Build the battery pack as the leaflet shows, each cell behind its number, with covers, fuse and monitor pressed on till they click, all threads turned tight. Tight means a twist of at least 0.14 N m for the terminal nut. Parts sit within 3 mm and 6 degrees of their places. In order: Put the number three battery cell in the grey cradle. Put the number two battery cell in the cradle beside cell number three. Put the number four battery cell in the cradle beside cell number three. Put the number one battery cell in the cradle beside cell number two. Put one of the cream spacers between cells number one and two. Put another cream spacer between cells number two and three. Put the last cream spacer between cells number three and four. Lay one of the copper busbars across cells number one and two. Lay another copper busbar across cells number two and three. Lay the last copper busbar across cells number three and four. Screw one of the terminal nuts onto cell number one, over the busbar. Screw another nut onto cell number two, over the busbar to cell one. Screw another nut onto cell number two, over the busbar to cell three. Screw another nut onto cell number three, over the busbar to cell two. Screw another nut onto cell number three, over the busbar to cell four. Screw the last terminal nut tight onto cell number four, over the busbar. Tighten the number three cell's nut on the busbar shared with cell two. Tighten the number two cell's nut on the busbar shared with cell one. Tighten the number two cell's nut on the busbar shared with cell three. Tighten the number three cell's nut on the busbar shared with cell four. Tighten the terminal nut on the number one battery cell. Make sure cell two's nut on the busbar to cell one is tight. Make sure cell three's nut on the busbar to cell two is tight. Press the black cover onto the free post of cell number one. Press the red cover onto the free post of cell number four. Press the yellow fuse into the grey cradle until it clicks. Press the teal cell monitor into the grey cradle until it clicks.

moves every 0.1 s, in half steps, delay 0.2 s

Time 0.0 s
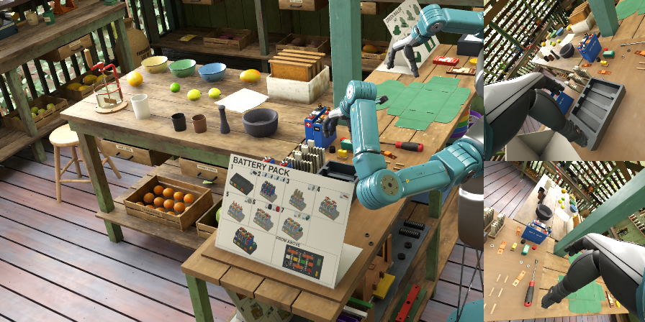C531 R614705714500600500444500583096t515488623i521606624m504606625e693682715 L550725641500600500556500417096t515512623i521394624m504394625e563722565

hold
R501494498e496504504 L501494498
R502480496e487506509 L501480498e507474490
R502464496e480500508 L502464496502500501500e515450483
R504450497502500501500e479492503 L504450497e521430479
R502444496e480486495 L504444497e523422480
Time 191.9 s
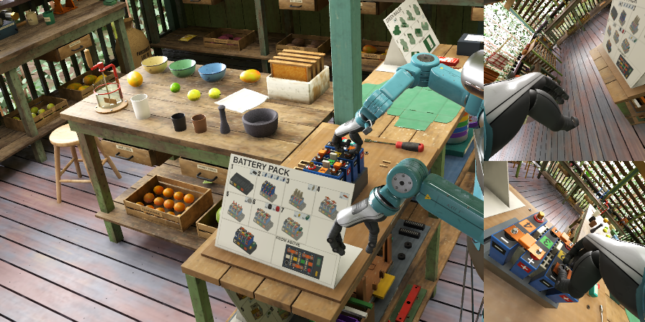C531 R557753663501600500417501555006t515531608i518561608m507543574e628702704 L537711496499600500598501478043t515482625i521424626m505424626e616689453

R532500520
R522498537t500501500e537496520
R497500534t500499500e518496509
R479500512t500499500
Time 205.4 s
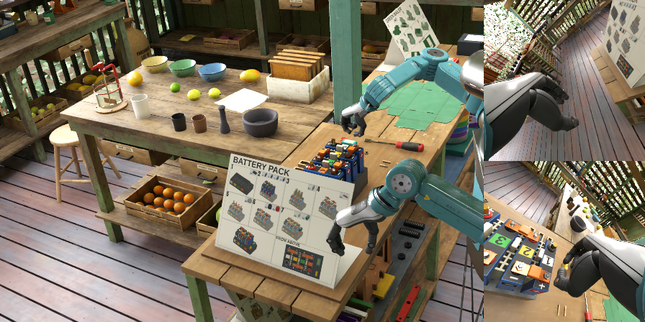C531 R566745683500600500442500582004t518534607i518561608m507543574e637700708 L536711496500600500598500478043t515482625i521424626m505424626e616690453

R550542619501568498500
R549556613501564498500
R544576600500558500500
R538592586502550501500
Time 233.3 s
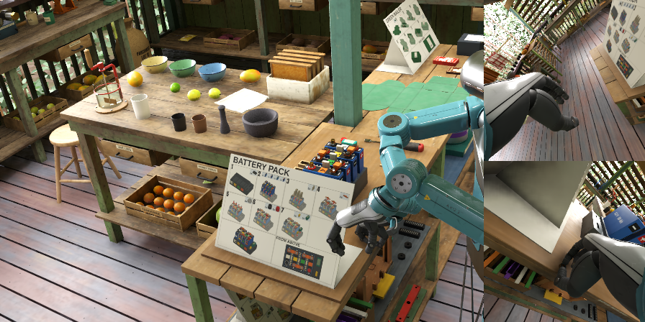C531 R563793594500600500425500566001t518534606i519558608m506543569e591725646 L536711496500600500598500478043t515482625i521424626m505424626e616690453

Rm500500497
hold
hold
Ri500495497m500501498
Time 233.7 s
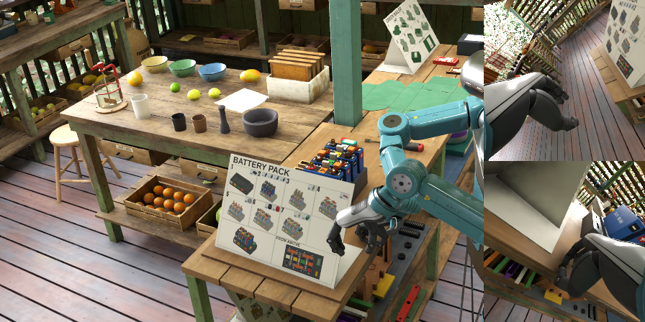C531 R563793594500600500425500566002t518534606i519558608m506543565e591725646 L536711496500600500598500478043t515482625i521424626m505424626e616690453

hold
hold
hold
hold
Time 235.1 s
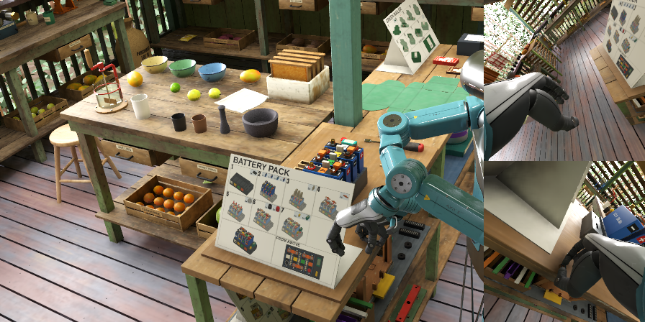C531 R563791594500600500425500566002t518534606i518558608m506544563e591725647 L536711496500600500598500478043t515482625i521424626m505424626e616690453

R514416563500498500500e508428569
R516410584500496500500e519406583
R517408596501496498500e535392596
R509408603501496498500e551408604
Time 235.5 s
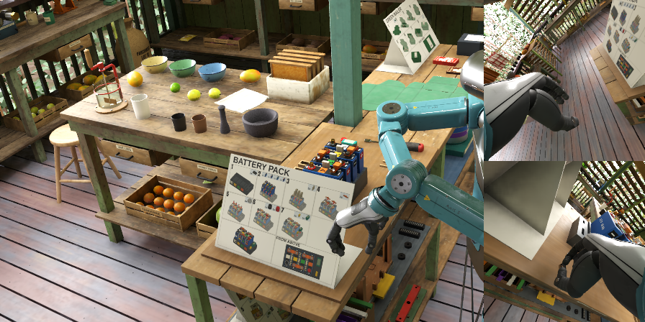C531 R565778601499600500425499566002t518534606i518558608m507544563e592716655 L536711496500600500598500478043t515482625i521424626m505424626e616690453

R501410606501494498500e565426604
R491416607501494498500
R477420609501494498500
R457430608500494500500
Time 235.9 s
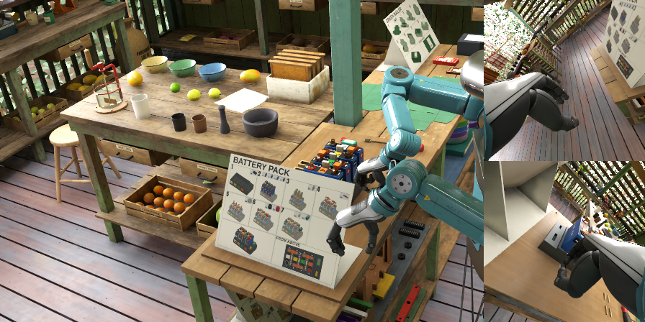C531 R567759622499600500422499563002t518534606i518558608m507544563e601697676 L536711496500600500598500478043t515482625i521424626m505424626e616690453

R440440607500494500500
R422456600500494500500
R406472590502494501500
R398494579502494501500
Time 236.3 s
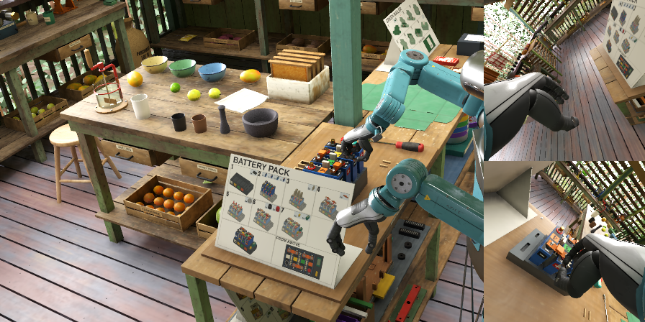C531 R559744644500600499419500559002t518534606i518558608m507544563e616693693 L536711496500600500598500478043t515482625i521424626m505424626e616690453

R403512566
R429528543502496501500
R458538522
R483528507
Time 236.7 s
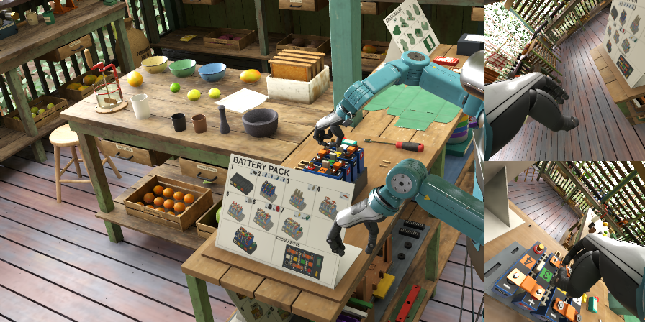C531 R539742661500600499417501556002t518534606i518558608m507544563e616696694 L536711496500600500598500478043t515482625i521424626m505424626e616690453

R495512502
hold
hold
hold
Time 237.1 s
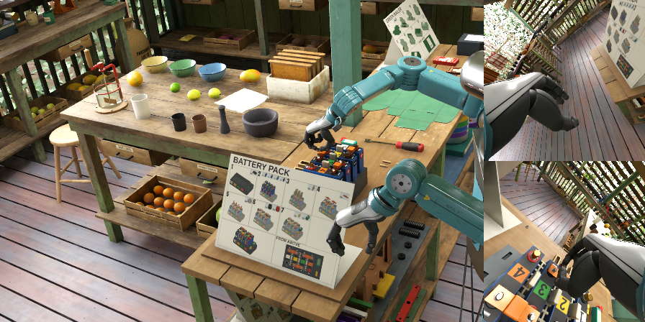C531 R534747664500600500417500555002t518534606i518558608m507544563e615699693 L536711496500600500598500478043t515482625i521424626m505424626e616690453

hold
hold
R501500498
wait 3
R498514499497502501500
R498526499495502502500
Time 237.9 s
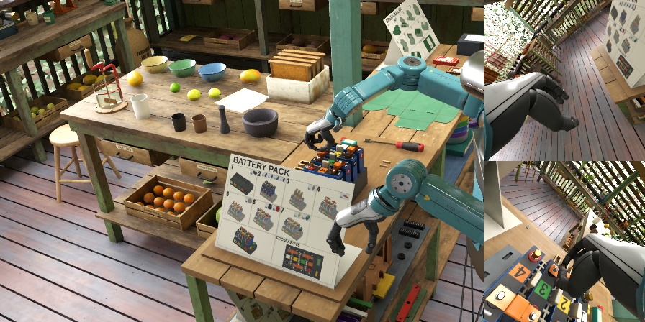C531 R534747663500600500417500555002t518534606i518558608m507544563e614699693 L536711496500600500598500478043t515482625i521424626m505424626e616690453

R499526502
R499516502e500500500
hold
R501502498
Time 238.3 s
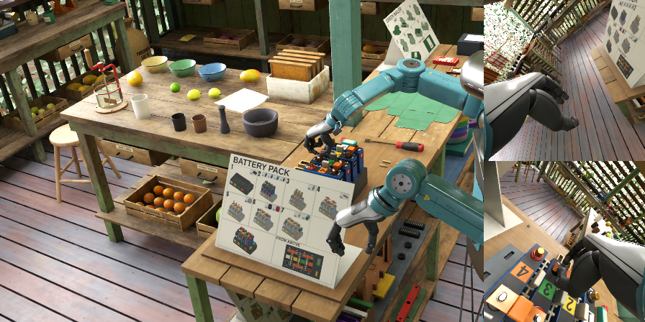C531 R533751663499600498417500556002t518534606i518558608m507544563e615701694 L536711496500600500598500478043t515482625i521424626m505424626e616690453

hold
hold
Rt500504498i501494496m500501500
Rt500502499i501497498
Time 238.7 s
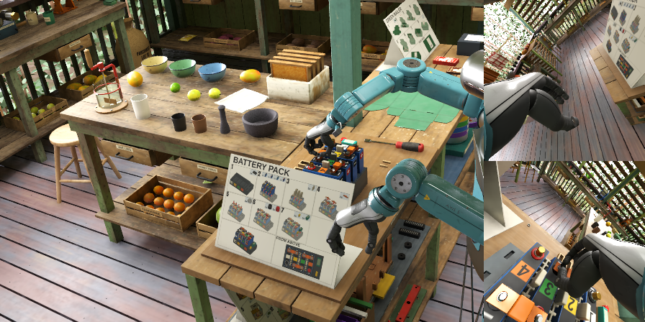C531 R534752663499600498417500556002t517534606i518558608m506545563e615701694 L536711496500600500598500478043t515482625i521424626m505424626e616689453

Rt501500500i500499500m500499500
R498502499t500499500i500501500m500499500
R498506499503498499500t500498500i500501500
R504506500505498498500i500501500
R516504504
R513500511
R496500518t500501500
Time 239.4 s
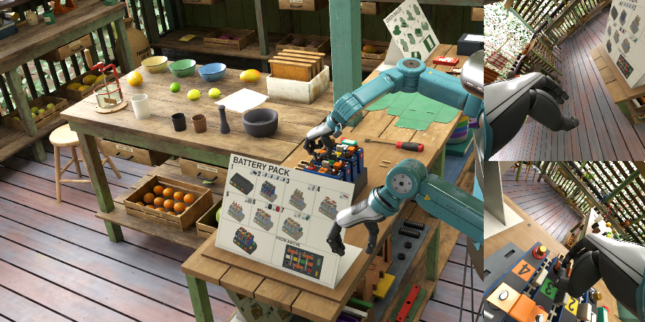C531 R534752663500600500417500555004t518533606i518560608m507544563e614701693 L536711496500600500598500478043t515482625i521424626m505424626e616689453

R477500506i500498499
R468500480
R479500465t500502500
R497500465t503503499
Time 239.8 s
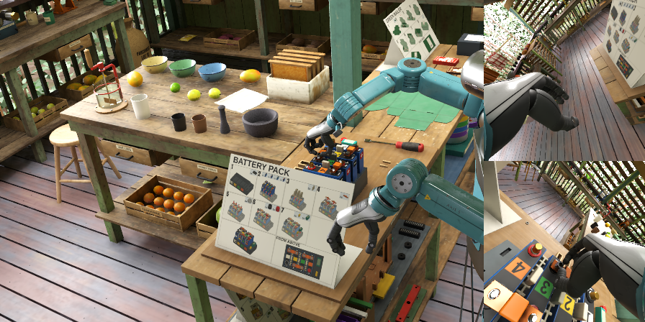C531 R533752665500600500417500555005t518532606i518560608m507544563e615701694 L536711496500600500598500478043t515482625i521424626m505424626e616689453

R518502491t502503498
R532500520t501501499i500501500m500500504
R522498536t500499500m500500506
R498502535t500499501m500500506
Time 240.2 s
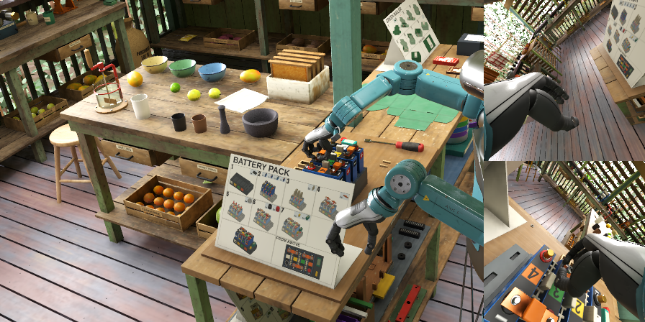C531 R533753660500600500417500555003t517534606i518559608m507544563e612702691 L536711496500600500598500478043t515482625i521424626m505424626e616690453

R479500510m500499504e491496491
R468500480m500499503e473494473
R478500464e475496474
R499500466e488496488
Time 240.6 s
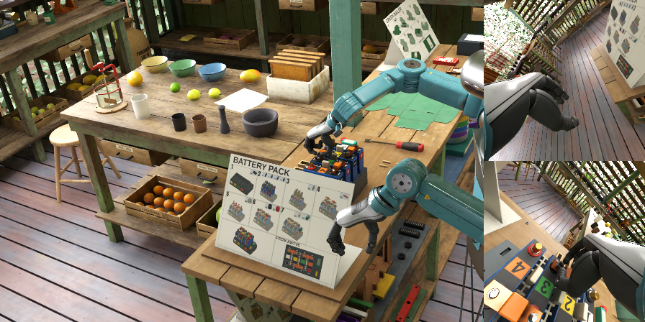C531 R533753665500600500417500555005t518533606i518561608m507544569e615702694 L536711496500600500598500478043t515482625i521424626m505424626e616690453

R518502491t502503498
R533500519t501501499m500501501
R521498535m500500502
R498502535m500500502
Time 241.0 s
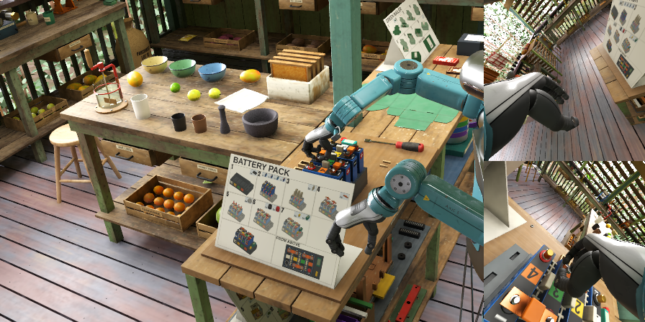C531 R533753660500600500417500555004t518533606i518560608m507543571e612701691 L536711496500600500598500478043t515482625i521424626m505424626e616690453

R479502512
R468500480t499500501
R478500463
R500500464
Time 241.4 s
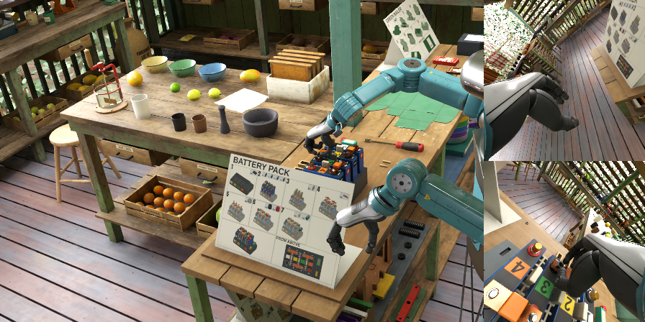C531 R533753666500600500417500555004t518533606i518561608m507543573e615702694 L536711496500600500598500478043t515482625i521424626m505424626e616690453

R518502491t503503498
R532500520t501501499
R521498535m500501501e528496525
R498502535e513496511
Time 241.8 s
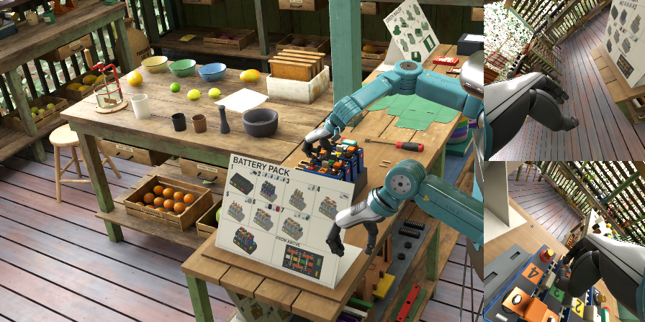C531 R533753660500600500417500555003t517533607i518560608m507543573e612702692 L536711496500600500598500478043t515482625i521424626m505424626e616690453

R479500510t500499500
R470500480
R478500464
R499500466
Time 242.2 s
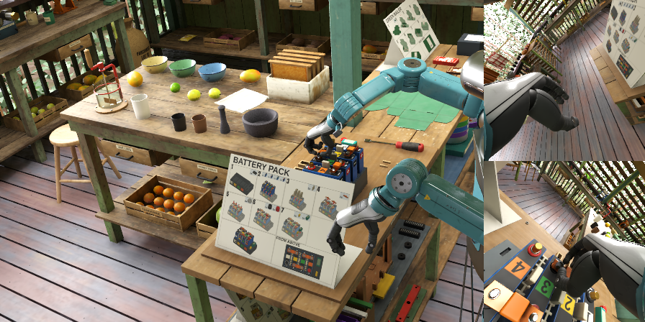C531 R534753665500600500417500555005t518533606i518561608m507544574e615701694 L536711496500600500598500478043t515482625i521424626m505424626e616690453

R521502490t502503499
R532500520t501501500
R520498537
R498502535
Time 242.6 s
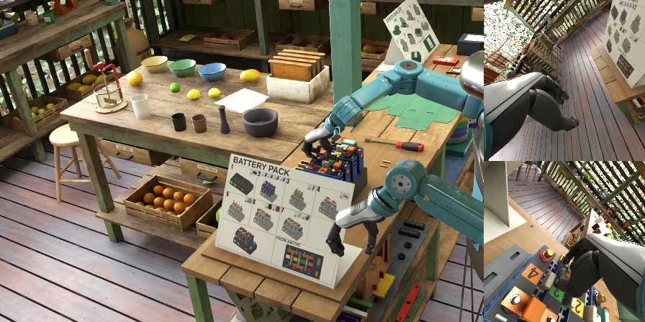C531 R533753660500600500417500555004t518533606i518560608m507544574e612701691 L536711496500600500598500478043t515482625i521424626m505424626e616690453

R481502511t499500500
R470500480
R478500464e477494475
R499500466e487490485
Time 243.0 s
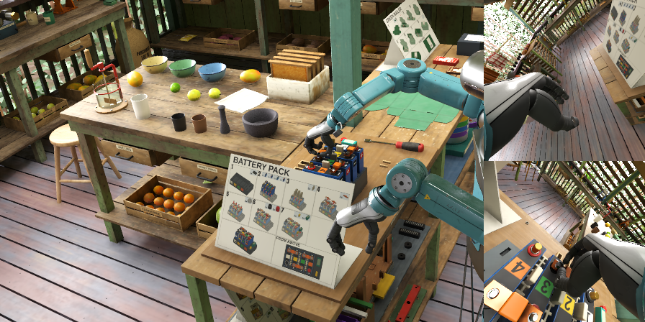C531 R534752666500600500417500555005t518532607i518561608m507544574e615702694 L536711496500600500598500478043t515482625i521424626m505424626e616690453

R521502490t502503499
R533500519t501501500
R520500537
R497502537
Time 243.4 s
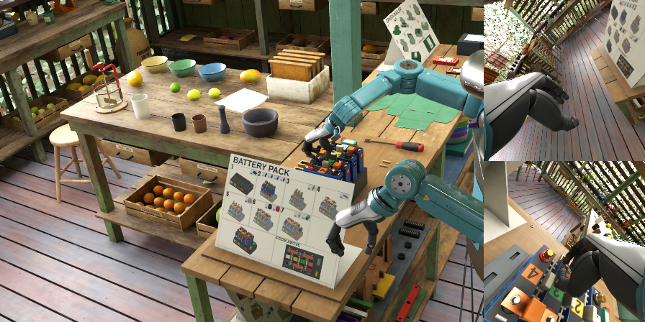C531 R533753660500600500417500555004t517533607i518560608m507544574e612701691 L536711496500600500598500478043t515482625i521424626m505424626e616689453

R480500513
R470498479
R478500463t500501499
R499500466
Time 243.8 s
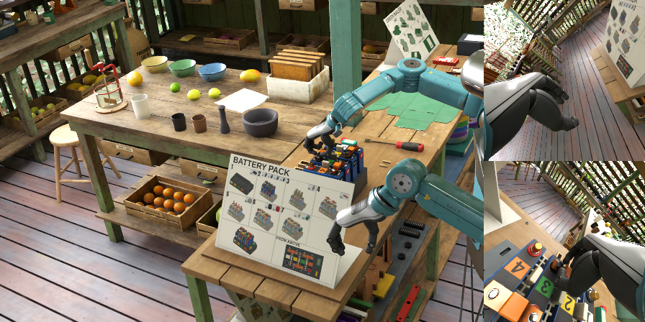C531 R533753666500600500417500555005t517532607i518561608m507544574e615702694 L536711497500600500598500478043t515482625i521424626m505424626e616689453

R520502492
R532498520
R521498535e526494524
R498500535
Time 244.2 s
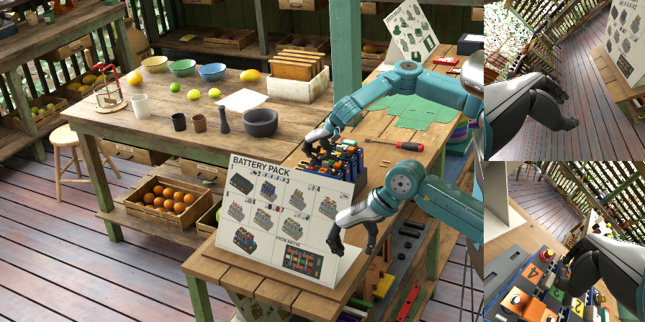C531 R533753660500600500417500555004t517533606i518560608m507544574e612702691 L536711496500600500598500478043t515482625i521424626m505424626e616689453

R481500511
R470498480
R478502464
R498502468
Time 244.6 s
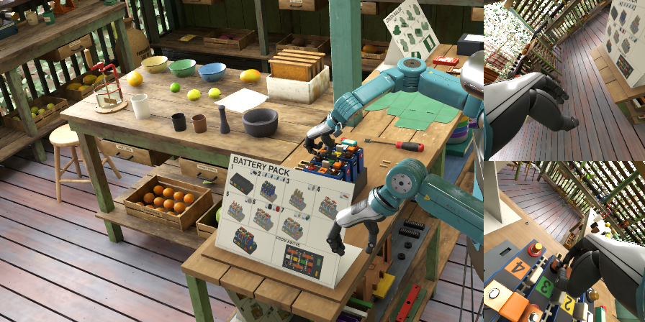C531 R534752665500600500417500555006t517532607i518561608m507544574e615701694 L536711496500600500598500478043t515482625i521424626m505424626e616690453

R514504480
hold
hold
hold
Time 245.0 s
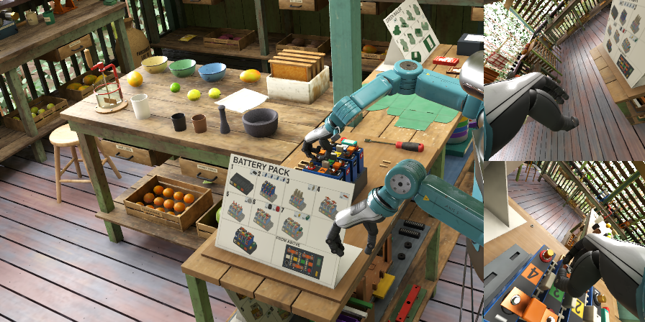C531 R532753660500600500417500555004t517533606i518560608m507544574e612701691 L536711496500600500598500478043t515482625i521424626m505424626e616690453

hold
R513500518
R522500536
R509500540
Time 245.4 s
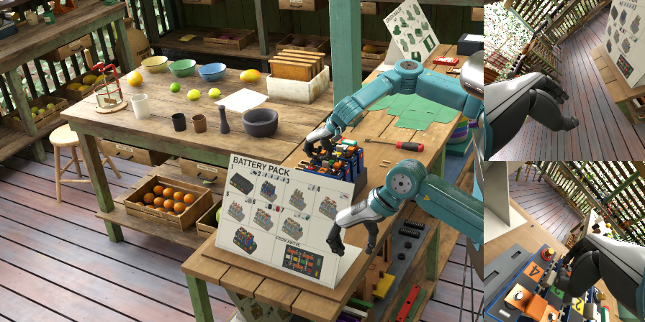C531 R533753659500600500417500555004t517533606i518560608m507544574e612701691 L536711496500600500598500478043t515482625i521424626m505424626e616690453

R492502538
R480502513
R474498471e472490471
R488500461e483490480
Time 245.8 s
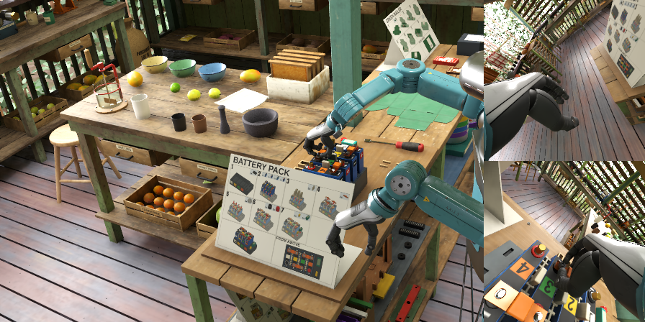C531 R534753665500600500416500555005t517533606i518561608m507544574e615702694 L536711496500600500598500478043t515482625i521424626m505424626e616690453

R508500475t502503499
R528502507
R529498532t501500500
R509500536
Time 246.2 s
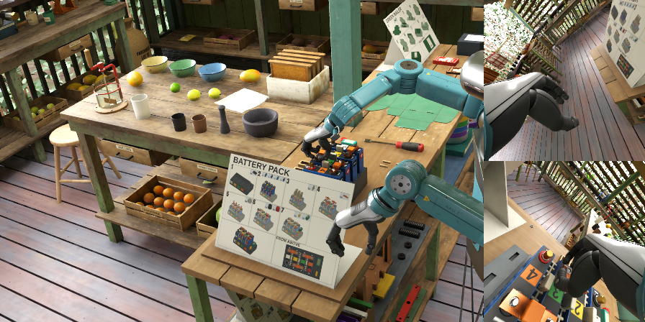C531 R532753660500600500417500555004t517533606i518560608m507544574e612701691 L536711496500600500598500478043t515482625i521424626m505424626e616690453

R491502536t500499500
R479502503
R472500471
R487500462t501502499
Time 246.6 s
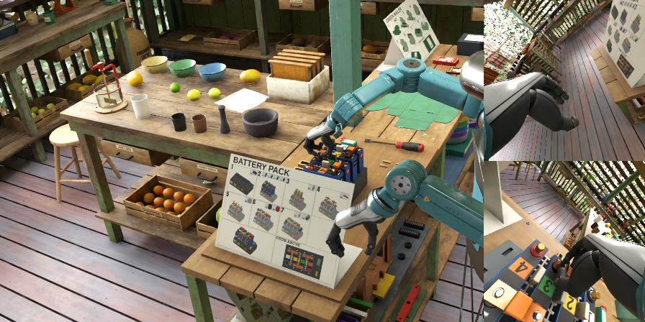C531 R534753665500600500417500555004t518533606i518561608m507544574e615701694 L536711496500600500598500478043t515482625i521424626m505424626e616690453

R510502476
R529502505
R530498530e532496529
R508500538e523496520
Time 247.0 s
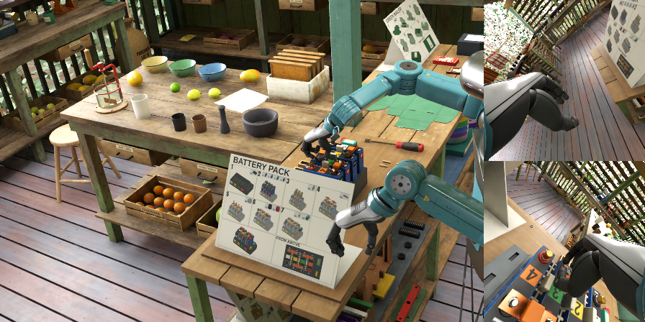C531 R532753660500600500417500555004t518533606i518560608m507544574e612702691 L536711496500600500598500478043t515482625i521424626m505424626e616690453

R491502536e504502504
R478500500e485502486
R471500468e473498473
R488502461t500502499e479496479
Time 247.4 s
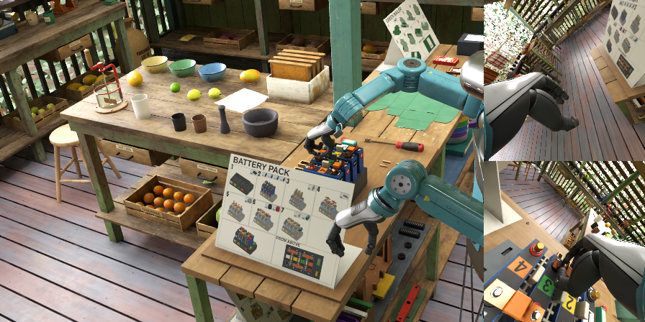C531 R534753666500600500417500555004t518533606i518561608m507544574e615701694 L536711496500600500598500478043t515482625i521424626m505424626e616690453

R510502476t501503499
R528500507t500501500
R531500531
R508502538
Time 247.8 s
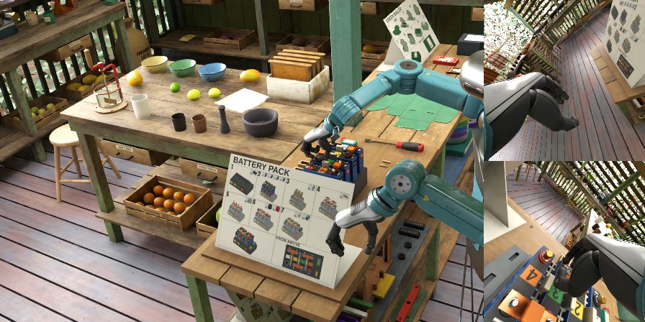C531 R532752660500600500417500555004t517533606i518560608m507544574e612701691 L536711496500600500598500478043t515482625i521424626m505424626e616689453

R491504536
R479502503
R473498469
R488500461
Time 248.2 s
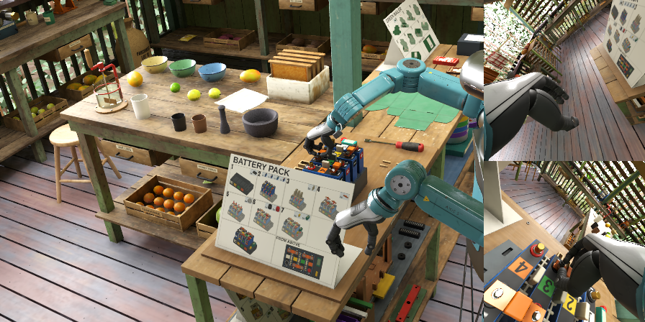C531 R534753665500600500417500555004t518533607i518561608m507544574e615702694 L536711496500600500598500478043t515482625i521424626m505424626e616690453

R510500476
R528500507t501501499e522494520
R529498532e532494529
R508500538
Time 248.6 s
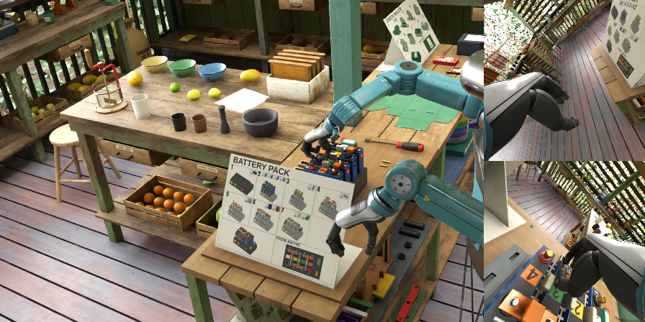C531 R532753660500600500417500555004t517533607i518560608m507544574e612702691 L536711496500600500598500478043t515482625i521424626m505424626e616690453

R492504534
R476500499
R471500468
R487502462
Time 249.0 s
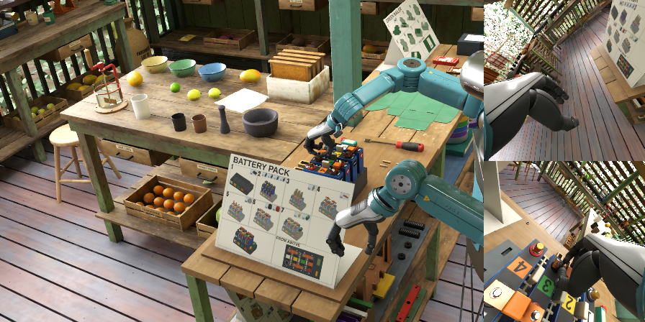C531 R534752666500600500417500555004t518534606i518561608m507544574e615701694 L536711496500600500598500478043t515482625i521424626m505424626e616690453

R512504477
R530502508
R530498530
R508500538
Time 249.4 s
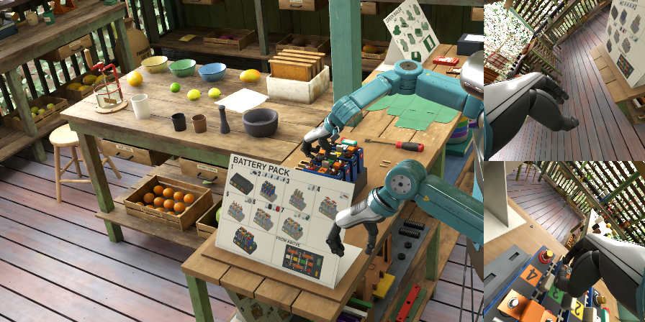C531 R532753660500600500417500555004t518533606i518560608m507544574e612701691 L536711496500600500598500478043t515482625i521424626m505424626e616690453

R491502536e506498505
R479502503e484492483
R471500468e470494470
R486500460
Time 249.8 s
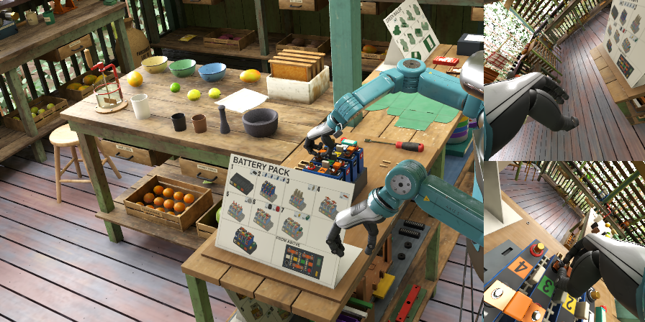C531 R534753666500600500417500555004t518533606i518561608m507544574e615702694 L536711496500600500598500478043t515482625i521424626m505424626e616690453

R510502476
R528500507
R530498530
R509500536
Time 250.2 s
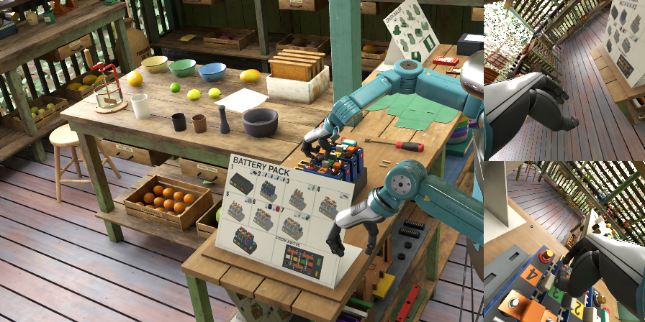C531 R532753660500600500417500555004t518533606i518560608m507544574e612701691 L536711496500600500598500478043t515482625i521424626m505424626e616690453

R491502536
R479500503
R470498470
R479494465
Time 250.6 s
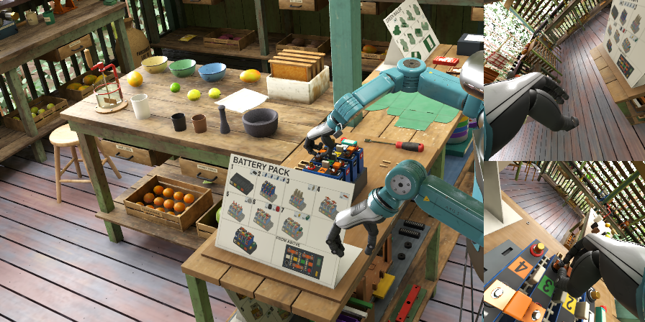C531 R534753666500600500417500555004t518533606i518561608m507544574e615701694 L536711496500600500598500478043t515482625i521424626m505424626e616690453

R495490484
R513486506
R521484517
R514490512
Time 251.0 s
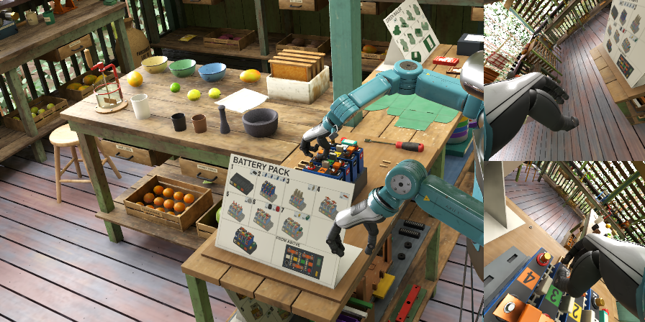C531 R530751661500600500417500555004t518533606i518560608m507544574e612701690 L536711496500600500598500478043t515482625i521424626m505424626e616690453

hold
hold
hold
hold
